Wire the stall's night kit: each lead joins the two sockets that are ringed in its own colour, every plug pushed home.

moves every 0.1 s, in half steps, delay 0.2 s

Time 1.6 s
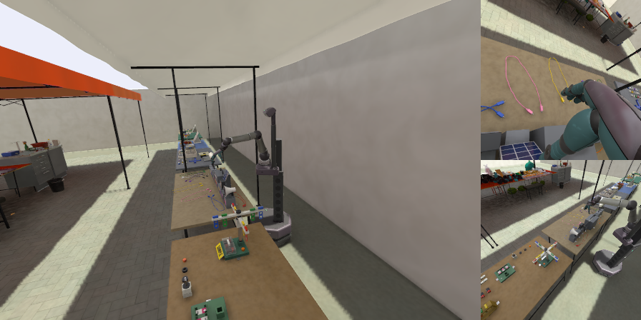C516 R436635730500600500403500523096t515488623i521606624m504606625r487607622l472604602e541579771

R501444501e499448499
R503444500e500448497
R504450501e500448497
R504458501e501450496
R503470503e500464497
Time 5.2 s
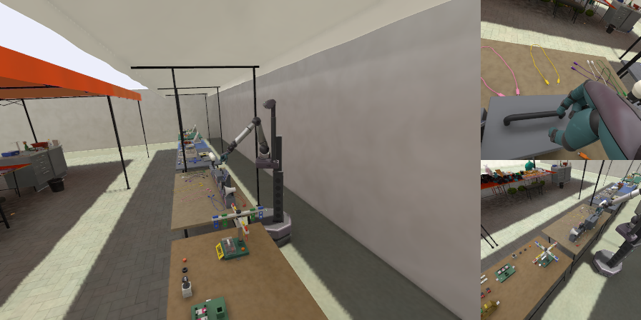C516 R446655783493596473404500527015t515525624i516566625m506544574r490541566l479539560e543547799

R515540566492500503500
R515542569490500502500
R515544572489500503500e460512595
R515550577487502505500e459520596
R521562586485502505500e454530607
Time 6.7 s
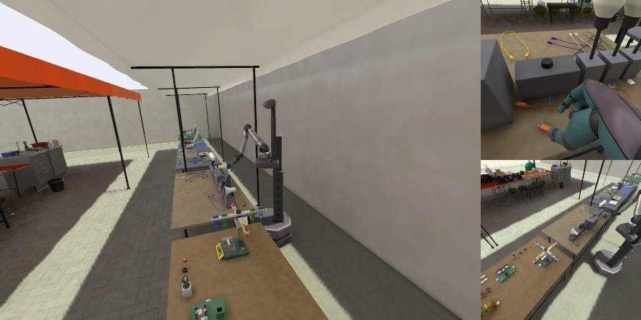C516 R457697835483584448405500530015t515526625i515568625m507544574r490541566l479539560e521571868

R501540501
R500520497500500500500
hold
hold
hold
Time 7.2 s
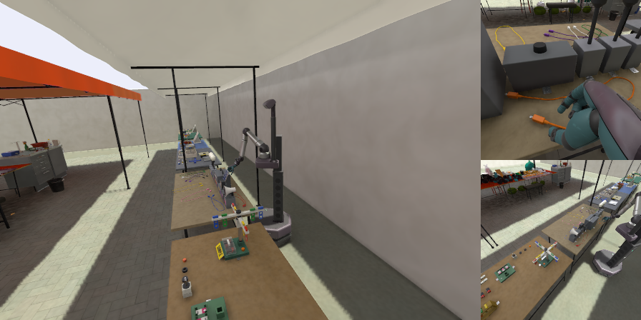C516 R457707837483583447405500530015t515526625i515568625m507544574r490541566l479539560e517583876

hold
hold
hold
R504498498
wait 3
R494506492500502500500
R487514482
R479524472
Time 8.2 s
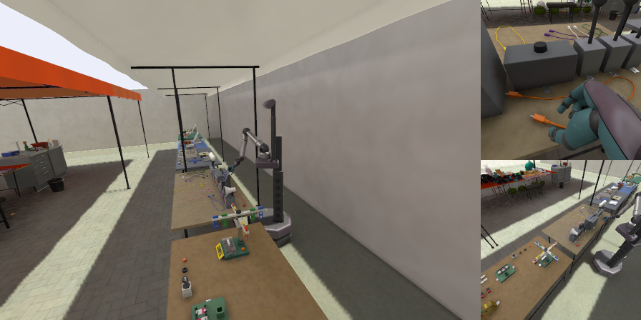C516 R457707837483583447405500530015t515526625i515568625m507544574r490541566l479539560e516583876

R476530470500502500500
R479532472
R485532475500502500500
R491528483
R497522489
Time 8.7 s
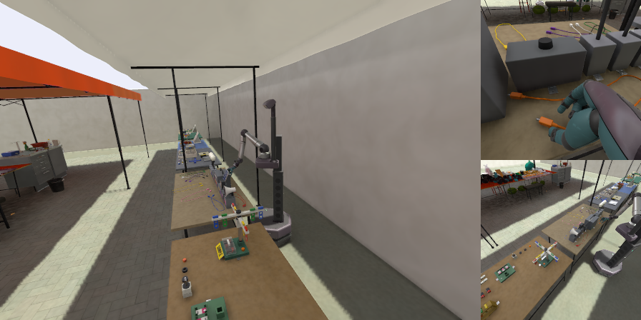C516 R453712832482583447405500532015t515526625i515568625m507544574r490541566l479539560e509588873

hold
hold
hold
Rt499506500i500496501m499500500
Ri500496500
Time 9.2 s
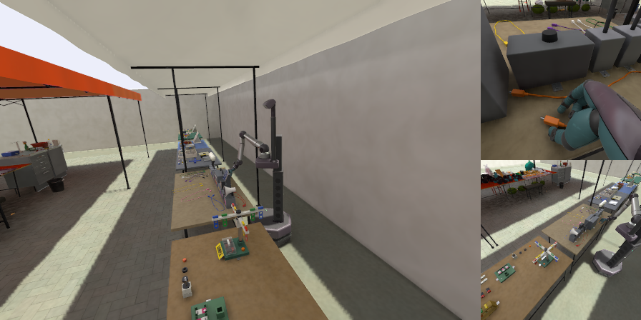C516 R452716830482583447405500532015t516526625i515568625m507544574r490541566l479539560e505592871

Ri500495500
Rt500505500i501493500
Rt499505500
R500502500t499505500i501494500
Rt499506500i501494500
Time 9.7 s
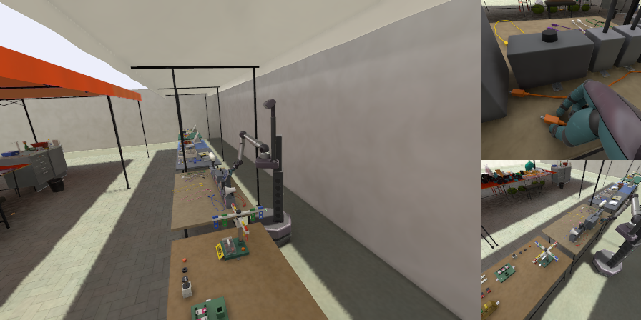C516 R452716830482583447405500532006t516532625i516561626m506544574r490541566l479539560e505592871

Rt499502499i500497499
Rt500513496i502489496m500500498r500500499l500501499
Rt501523490i504479490m500500497r500500497l501500497
Rt502530487i505473487l501500497
Rt501529487i505474487m500500497r500500497l501500497
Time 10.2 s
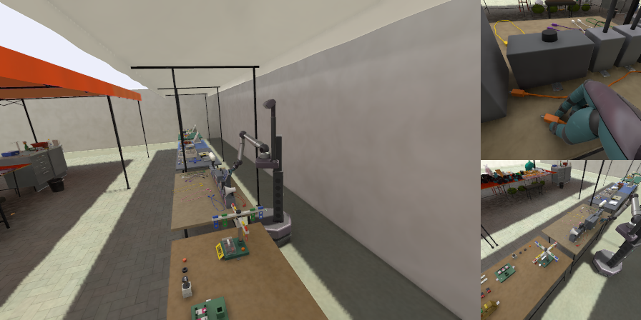C516 R452716830482583447405500532001t517534625i516557626m506544573r490541565l479539559e505592871

R503498500i505474487m500500497r500500497l501500497
R503484500m500500497
R501466501m500500497r500500497l500500498
R501438501t501521492i503480492m500500497l500500498
R500418503t500513496i502488496m500500497r500501497l500500498
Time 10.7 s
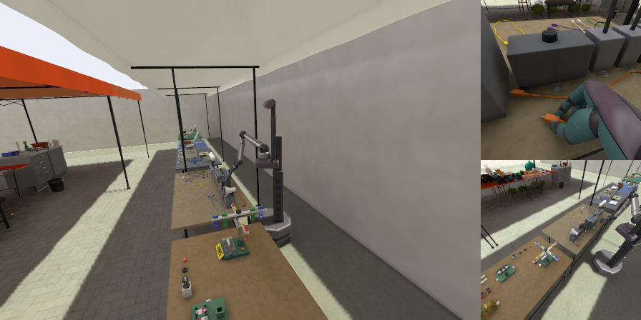C516 R452715830482583447405500532000t516536624i516557625m506544569r490540561l480539555e506591871

R495396509497500500500i502487495m500500497l500501498
R488382519496500502500m500500497r500501498e585416497
R484374529492500503500m500500497e605428517
R481376535489500503500t501515495i502486495m500501498r499501499l500501499e616450535
R483394533490500502500t502514495i502487495e610476549
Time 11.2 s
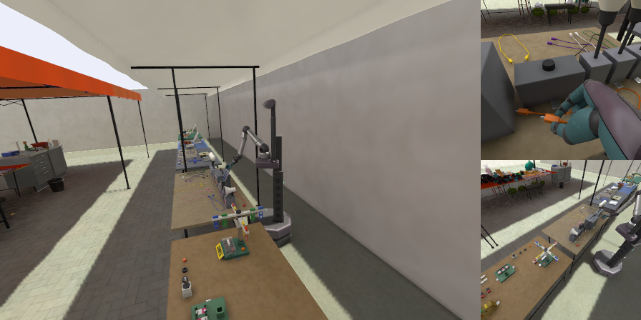C516 R450696832481582446405500532001t515535625i516557626m506544564r490541557l479540552e516577870

R484414529493498502500t502517494i503484494r499501499l500501499e596500555
R488432522493498502500t502520493i503482493r500501499e591530569
R488438519t501514495i502487495l500501500e608584607
R487436523494500503500e619640631
R485428527495502506500e611648616
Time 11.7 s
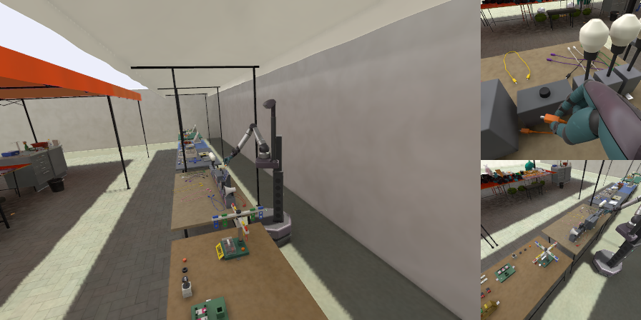C516 R447676837481578440405501532001t516536624i516557626m506545563r490542556l478541551e538571879

R485422527493500504500t502516495i503484494
R485418524493500504500t502517494i503483493
R484402526492498503500t502513496i502487495
R481386532489498503500e530550520
R480374533487498505500e520542516
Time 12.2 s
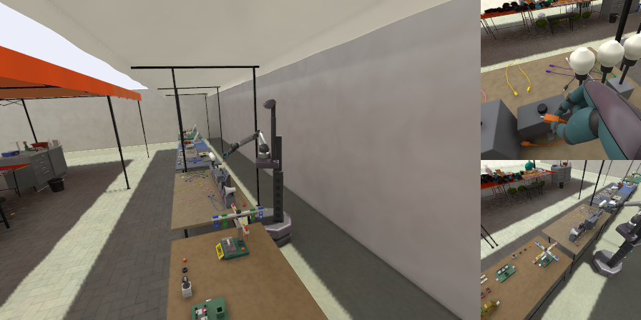C516 R443660843479575437405501532001t516536624i517557626m506545563r490543556l478542551e558596899

R481372532485498505500e509532511
R484370526485498505500e502520507
R488368522483498506500e497512503
R492366514483498506500e493506502
R496366510482496508500
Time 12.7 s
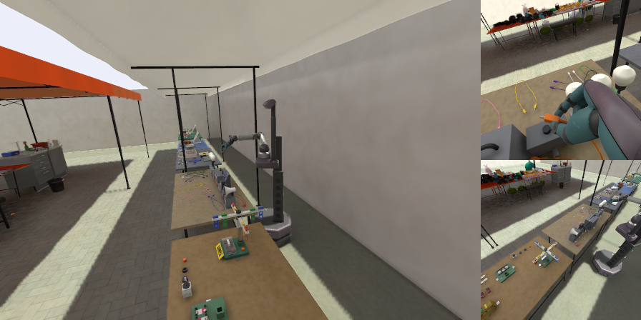C516 R439634849478568430405501531001t516535624i517557626m506545563r490543556l478542551e562603902

R500366503480496506500
R504368498479496508500
R508368491476494508500e486494498
R512368487476494508500e483494498
R512368484476494508500e481492496
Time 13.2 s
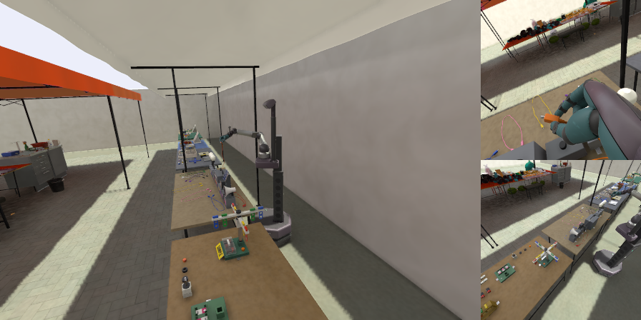C516 R438605851477556421404501529001t516535624i517557626m506545563r490543556l478542551e561603902

R514368483476494508500
R515368481473494508500
R515370481473494508500t503513495
R515370481475494506500e474480489
R515370481475494506500i501487495
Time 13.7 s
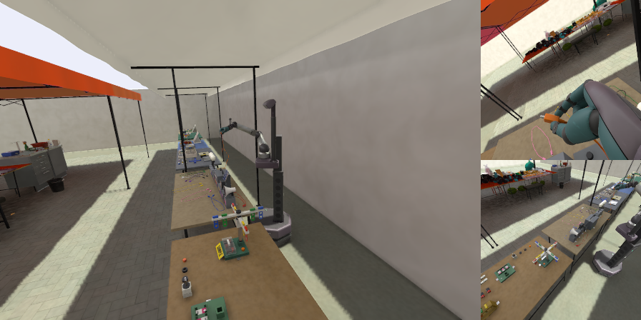C516 R440576847478540411403500524001t516535624i517557626m506545563r490543556l478542551e557600901

R515370481475494506500t501514496i501486495
R514368483475494506500t501517494i502483493
R515370481475494506500t502520493i504480492
R512368478475494506500t502523491i504478490e462464476
R506370476475496506500t502525490i503475488e460464473
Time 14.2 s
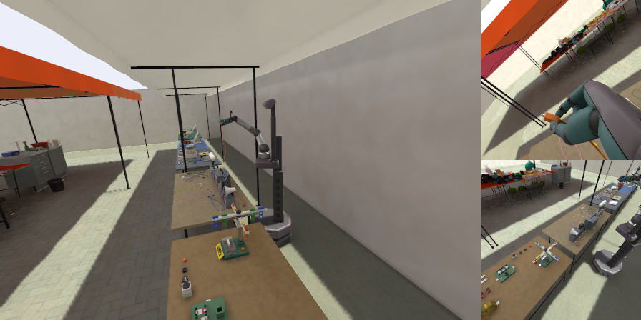C516 R443548844481522404402500520001t517536624i516557625m506545563r490543556l478542551e552593898

R495372473475498506500t504527488i499472485
R475380468476502505500t506527488
R452392460478508506500i504473487
R425412454483514506500
R405436452487520505500
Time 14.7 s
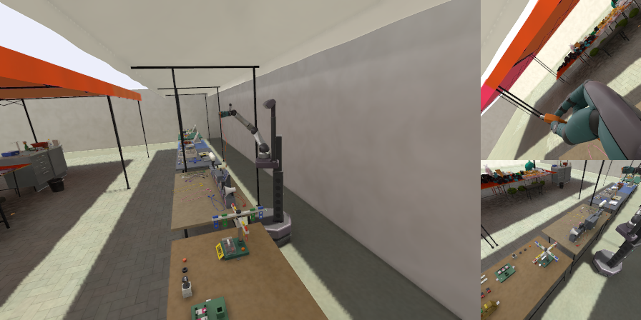C516 R441520839482503402402500518000t517536624i517557625m506545563r490543556l478542551e543584891

R391460452493524504500
R384478451494526503500e431468433
R380490453497526503500e429476430
R380496453499528501500e427478423
R384500454500528503500
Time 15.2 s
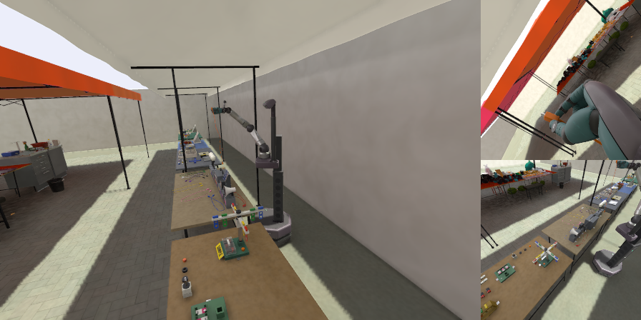C516 R419509829468495405405499532000t519536624i516557625m506545563r490543556l478542551e530574877

R394500458501526501500
R408500463501522501500t501527488
R426500471501518501500
R443500479500514500500
R463500487500510500500
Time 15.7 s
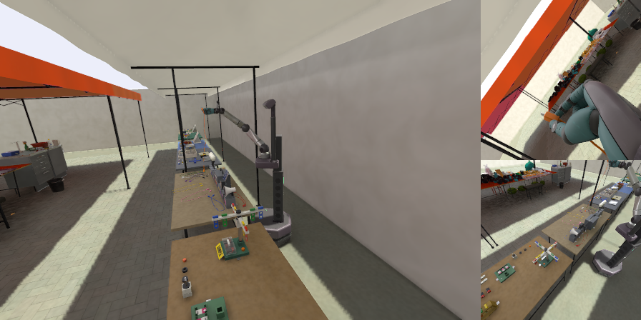C516 R395509820452495412412497548000t518536624i516557625m506545563r490543556l478542551e515570860

R481500493t501521492i504477490
R494500497500504500500t499513496i502485495m500500499r500501499
Rt499512496i502486495
hold
hold
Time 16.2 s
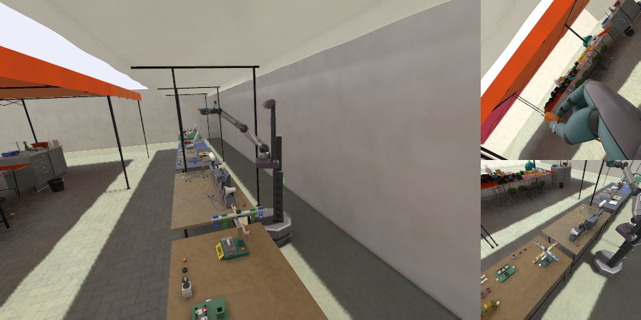C516 R388509817447495415415497553001t517535624i516557626m506545562r490543556l478542551e508570851

hold
hold
R506500503
hold
hold
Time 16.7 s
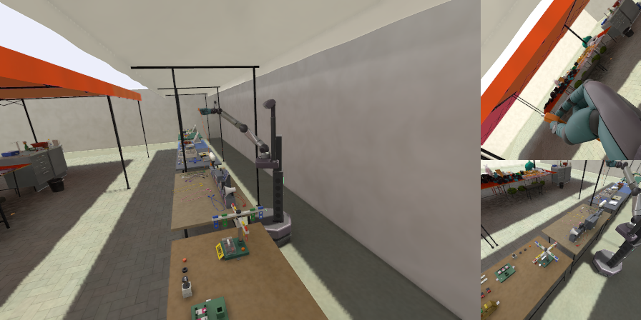C516 R388509817447495415415497553001t517535624i516557626m506545562r490543555l478542551e508570851

hold
hold
hold
B503501507
B510503519
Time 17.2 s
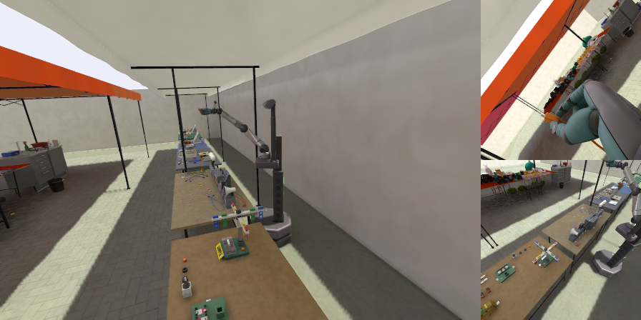C516 R388509818447495415415497553001t517535624i516557626m506545562r490543555l478542551e509570851

B518506534
B525510548
B531512559
B535514567
B537514572
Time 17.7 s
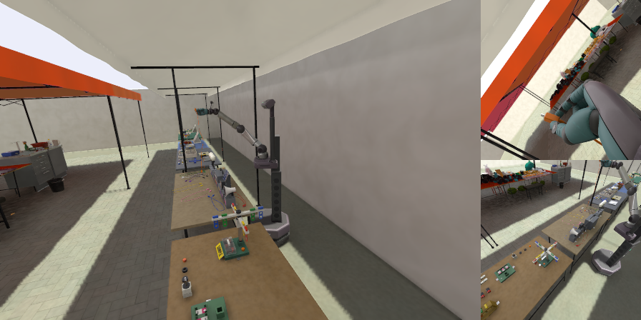C516 R381509795457495410410497543001t517535624i516557626m506545562r490543555l478542551e499570844

R506496500 B537515574
B537515573
B534514568
B530512560
B525510549
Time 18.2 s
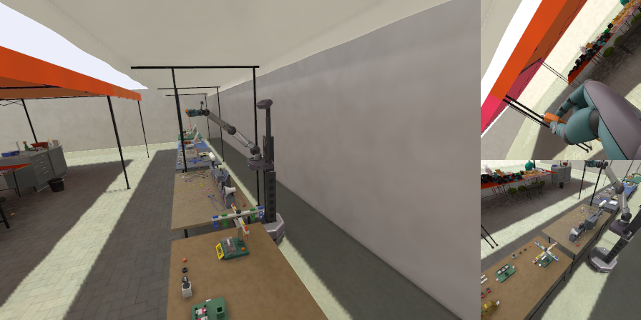C516 R372509739482495402402497518001t517535624i516557626m506545562r490543555l478542551e474570818

B519507536
B511504522
hold
hold
hold
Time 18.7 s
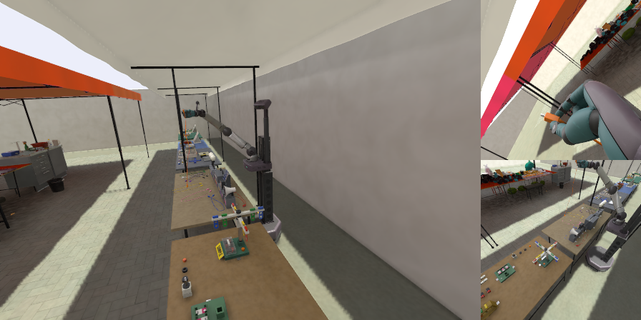C516 R374509708497495400400497504001t517535624i516557626m506545562r490543555l478542551e462570798

hold
Rt499512496m500500501
hold
hold
hold
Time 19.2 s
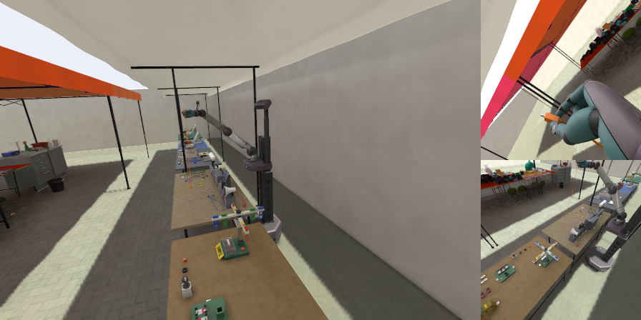C516 R374509709496495400400497504001t516535624i516557626m506545562r490543555l478542551e462570798

hold
hold
hold
hold
hold
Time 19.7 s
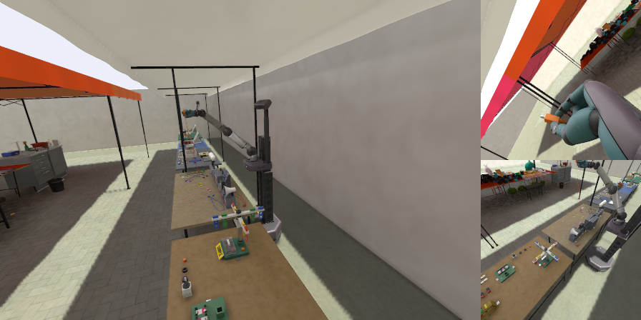C516 R374509709496495400400497504001t516535624i516557626m506545563r490543555l478542551e462570798

hold
hold
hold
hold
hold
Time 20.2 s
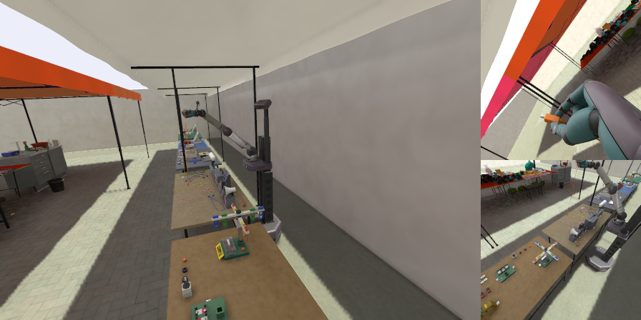C516 R374509709496495400400497504001t516535624i516557626m506545563r490543555l478542551e462570798

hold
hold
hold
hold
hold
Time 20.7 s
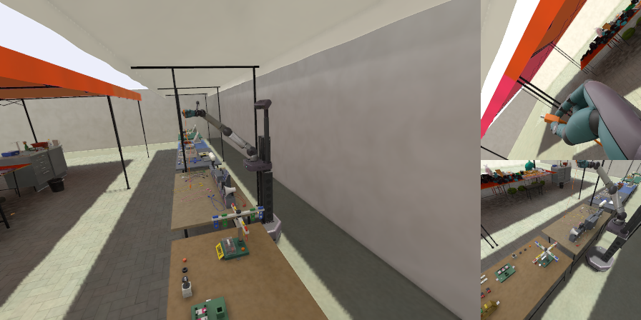C516 R374509709496495400400497504001t516535624i516557626m506545563r490543555l478542551e462570798

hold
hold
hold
Rt502513496
hold
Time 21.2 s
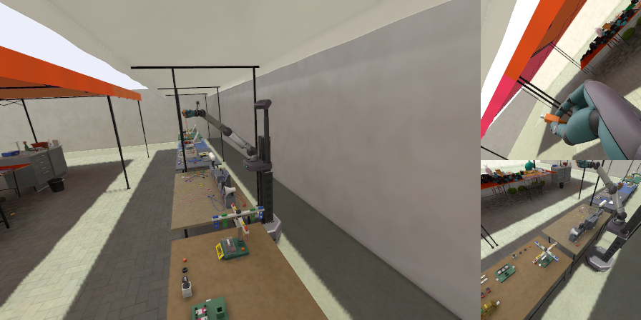C516 R374509709496495400400497504001t516535624i516557626m506545563r490543555l478542551e462570798

hold
hold
hold
hold
hold
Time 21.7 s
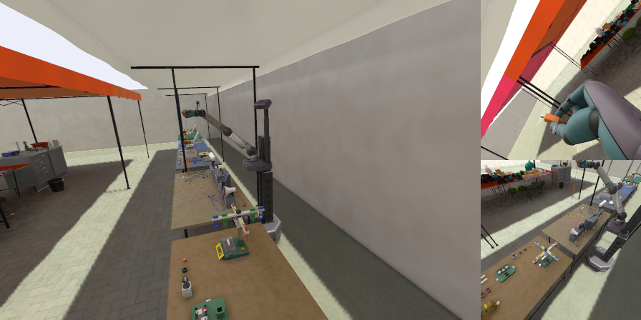C516 R374509709496495400400497504001t516535624i516557626m506545563r490543555l478542551e462570798

hold
hold
hold
hold
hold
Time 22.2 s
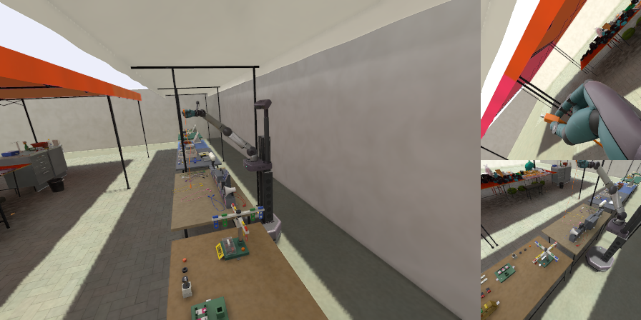C516 R374509709496495400400497504001t516535624i516557626m506545563r490543555l478542551e462570798

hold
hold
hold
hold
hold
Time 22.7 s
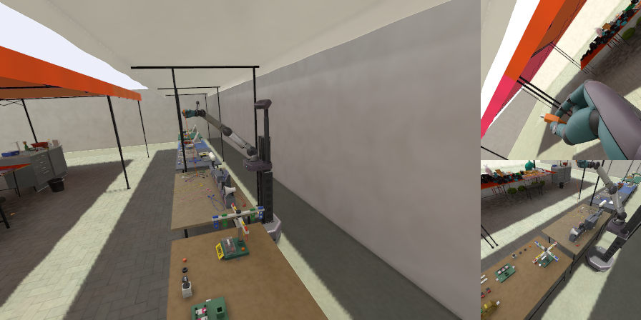C516 R374509709496495400400497504001t516535624i516557626m506545563r490543555l478542551e462570798

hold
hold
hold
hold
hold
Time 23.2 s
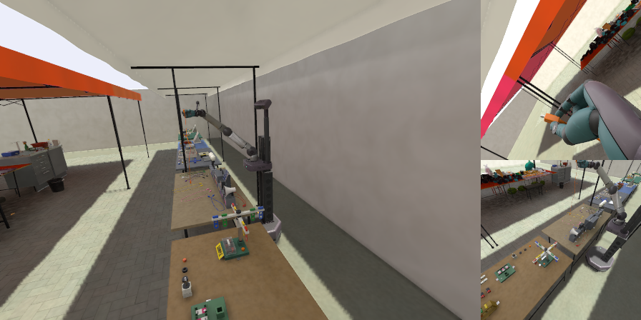C516 R374509709496495400400497504001t516535624i516557626m506545563r490543555l478542551e462570798

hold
R505506489
R510512471
R515524449
R522532430
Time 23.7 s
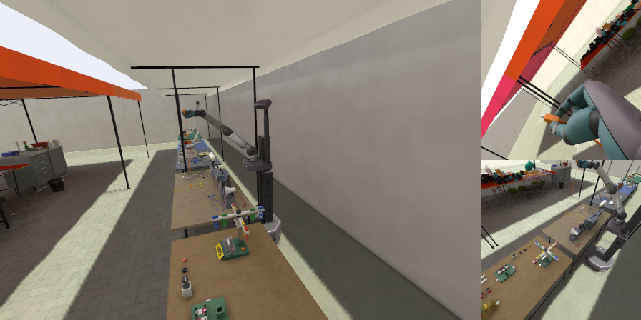C516 R374509708496495400400497504001t516535624i516557626m506545563r490543555l478542551e462570798

R527542410
R531548394500500497500
R532552384
R533552383e503502442
R533552383
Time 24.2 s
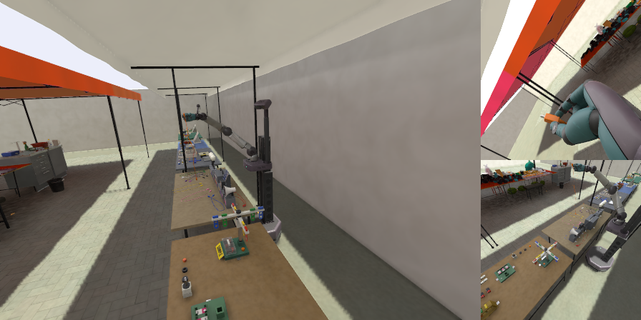C516 R379518690496495400400498504001t516535624i516557626m506545563r490543555l478542551e463569795

R533554383
R533556383501500499500
R532560384
R528570394501498499500
R523580409501496499500
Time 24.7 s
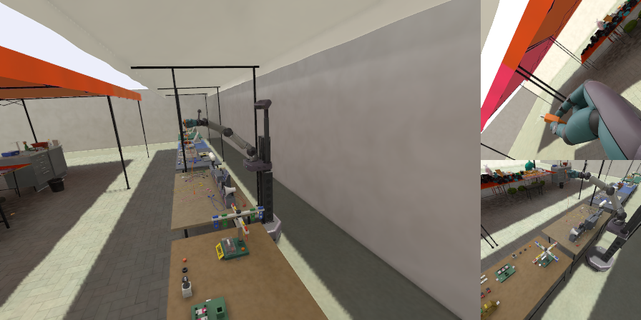C516 R386530664497496400400499504001t516535624i516557626m506545563r490543555l478542551e464570781

R507592460504492498500
R493600513507488498500e465522546
R478600562511486500500e446532589
R474596586516484501500t501515495i503483493e434550605
R473588593520484502500t502518494i504480492e434564605
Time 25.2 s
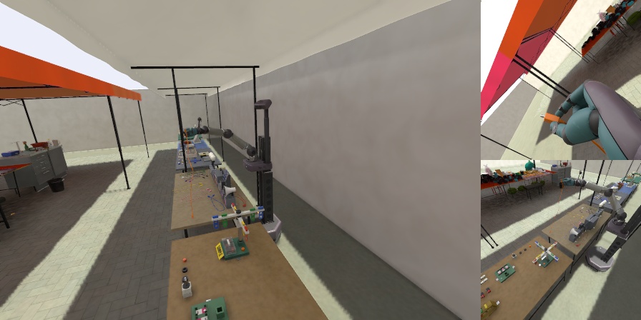C516 R388549652501499400400500499001t516535624i516557626m506545563r490543555l478542551e464573774

R473586596523484502500t502521492i504478490
R473584596526482502500t502524491i502475488
R472586597527482503500t505526489i499474486
R472586597528482505500t507528488i502472485
R473588596527482506500t508528488i504473485
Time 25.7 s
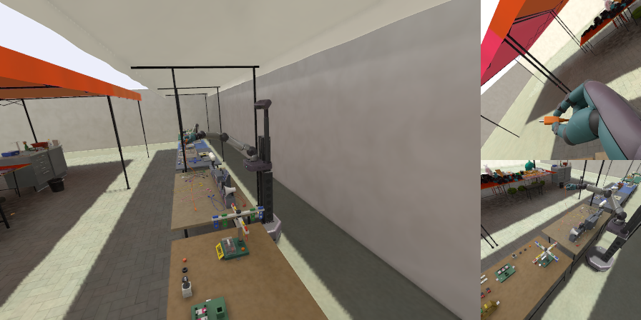C516 R381569671513515402401500487000t513535624i519556626m506545563r490543555l478542551e451584796

R472588594529482508500i505473486e476570554
R472588594529482508500t506525490i504477488
R470588593529482508500t504517494i503485494m500500499
R470588593529482508500t503520493i503483493
R472588591529482508500t502517494i502486494
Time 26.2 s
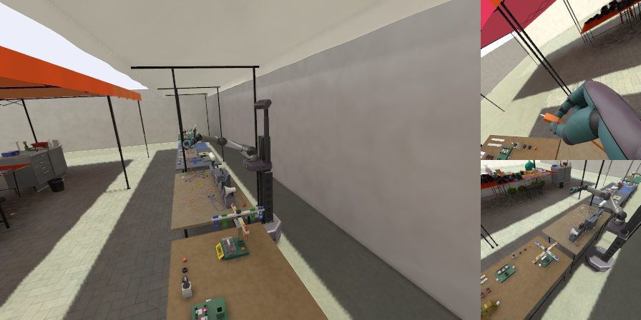C516 R375589692523535409403500475001t517534625i516555625m506545563r490543555l478542551e445599810

R472590591527484509500t501514495i502488495
R473590590527484509500t501514496e494542521
R473590590527482512500i502487495m500500501
R473588590527482512500t500513496
R472590591527482512500
